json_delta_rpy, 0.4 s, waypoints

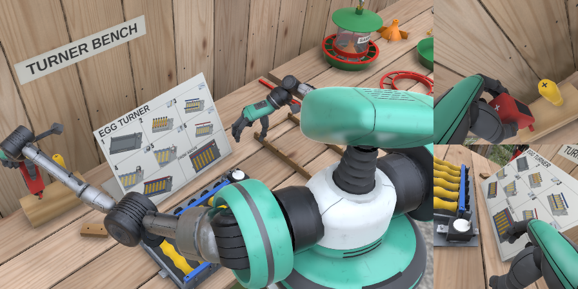R 565 -74 99, -8 21 -97, 20 96 19, 69, tips 15 5 124, 24 89 126, 6 88 125, -10 41 66, -21 39 60. L 579 602 194, 0 1 -100, -96 -29 0, 37, tips 15 -20 124, 24 -72 125, 6 -72 125, -10 -40 65, -21 -39 59. Base. Camera -401 447 1123, 66 -28 -70, -38 -93 1

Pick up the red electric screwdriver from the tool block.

{"right": {"position": {"x": 0.3, "y": 0.4, "z": 0.2}, "thumb": {"thumb_x": 0.0, "thumb_y": 0.1, "thumb_z": 0.0}, "index": {"index_x": 0.0, "index_y": 0.2, "index_z": 0.0}, "middle": {"middle_x": 0.0, "middle_y": 0.1, "middle_z": 0.0}, "little": {"little_x": 0.2, "little_y": -0.1, "little_z": 0.0}}, "left": {"position": {"x": -0.1, "y": -0.2, "z": 31.0}, "rotation": {"roll": 0.0, "pitch": 0.0, "yaw": 0.2}, "grip": 0.22, "thumb": {"thumb_x": 5.0, "thumb_y": -45.9, "thumb_z": -20.5}, "index": {"index_x": -3.0, "index_y": 26.0, "index_z": -9.0}, "middle": {"middle_x": -1.1, "middle_y": 24.0, "middle_z": -10.0}, "ring": {"ring_x": 0.0, "ring_y": 0.0, "ring_z": -3.8}, "little": {"little_x": 1.1, "little_y": -1.0, "little_z": -4.1}}, "base": {"forward": 0.0, "left": 0.1, "turn_left": 0.0}}
